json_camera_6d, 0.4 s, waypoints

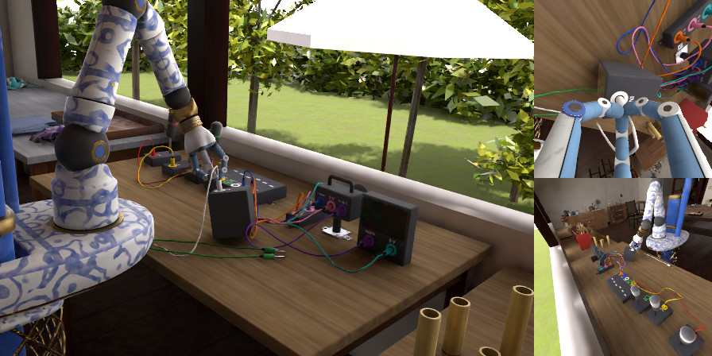R -139 2 1448, 43 90 8, 81 -34 -48, 3, tips 0 -8 131, 7 5 136, -11 5 136. Base. Camera 1376, 5 -95 -31
{"arm": {"position": [-0.139, 0.002, 1.448], "rotation": [0.409, -0.272, 0.871, 0.807, -0.339, -0.484], "gripper": 0.003, "thumb": [0.000, -0.008, 0.131], "index": [0.007, 0.005, 0.136], "middle": [-0.011, 0.005, 0.136]}, "base": [0.000, 0.000, 0.000]}

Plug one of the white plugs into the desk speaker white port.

{"arm": {"position": [-0.140, 0.003, 1.450], "rotation": [0.407, -0.272, 0.872, 0.807, -0.339, -0.483], "gripper": 0.000, "thumb": [0.000, -0.008, 0.132], "index": [-0.001, -0.001, 0.130], "middle": [-0.001, 0.001, 0.130]}, "base": [0.000, 0.000, 0.000]}
